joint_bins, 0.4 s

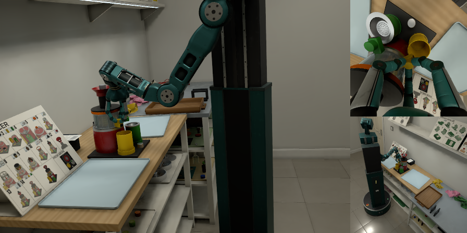R joints 75 28 92 -45 -105 -110, 124 -473 940, -2 -12 -99, 94 33 -6, 14, tips 0 -15 151, 13 8 151, -13 8 152. Torso joints 713. Base. Camera 1205 510 1320, -81 -52 -26, -51 85 -9

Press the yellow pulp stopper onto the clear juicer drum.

128 128 128 128 128 128 30 127 110 138 149 144 143 107 141 142 128 128 128 128
